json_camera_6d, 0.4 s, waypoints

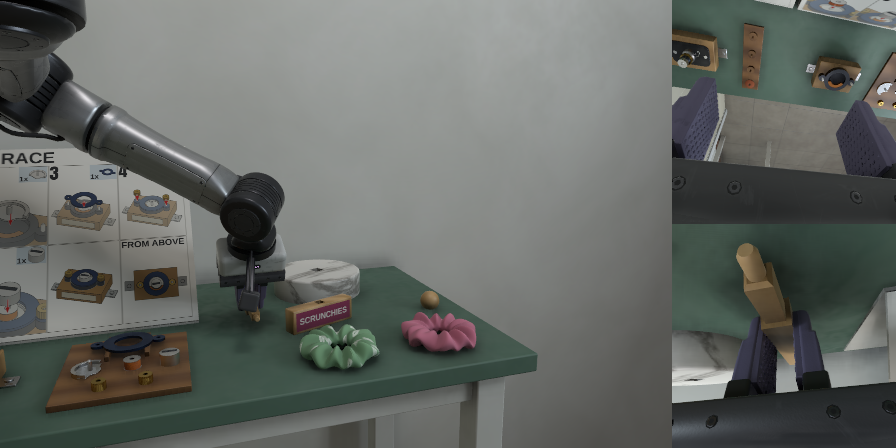R -135 112 824, -13 78 61, -95 7 -30, 17. L -641 -145 621, 1 98 18, 95 -6 30, 94. Camera 298, -1 -98 -18
{"right": {"position": [-0.135, 0.112, 0.824], "rotation": [0.278, 0.618, -0.736, -0.952, 0.073, -0.298], "gripper": 0.017}, "left": {"position": [-0.641, -0.145, 0.621], "rotation": [-0.302, -0.172, 0.938, 0.953, -0.065, 0.296], "gripper": 0.094}}

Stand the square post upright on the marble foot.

{"right": {"position": [-0.113, 0.060, 0.827], "rotation": [0.660, 0.583, -0.474, -0.726, 0.330, -0.604], "gripper": 0.000}, "left": {"position": [-0.641, -0.145, 0.621], "rotation": [-0.302, -0.172, 0.938, 0.953, -0.065, 0.295], "gripper": 0.094}}
